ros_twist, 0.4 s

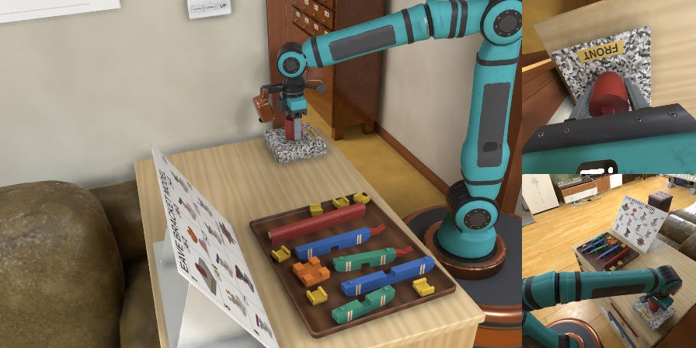R 569 -233 59, 0 0 -100, 5 100 0, 53. Camera 1067 1053 764, -24 -82 -53, -95 32 -6

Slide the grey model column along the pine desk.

twist: {linear: {x: 0.001, y: 0.018, z: 0.005}, angular: {x: 0.00, y: 0.00, z: 0.00}}
gripper: {position: 0.045}
